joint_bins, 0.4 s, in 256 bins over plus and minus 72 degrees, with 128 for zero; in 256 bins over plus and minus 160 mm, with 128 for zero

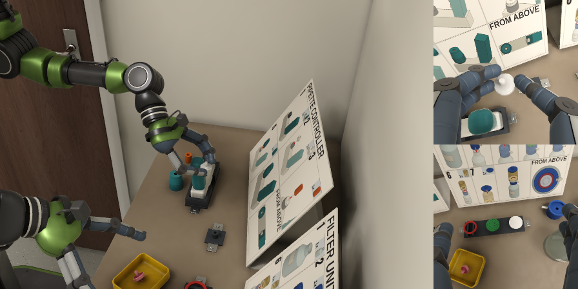R joints 13 -10 112 53 -72 55, 557 -221 245, 76 0 -65, 0 -100 0, 126, tips 0 -75 146, 12 74 147, -12 74 147. L joints -2 -4 97 43 -63 45, 597 140 177, 78 -1 -62, -20 -95 -24, 18, tips 0 18 145, 12 -14 145, -12 -20 147. Torso joints 790. Base. Camera 809 -611 828, -19 77 -60, 97 25 1

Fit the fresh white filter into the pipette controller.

128 128 128 128 128 128 255 128 128 128 128 128 128 128 128 128 148 115 136 134 125 116 7 128 128 128 128 128 128 128 128 128 128 128 128 128
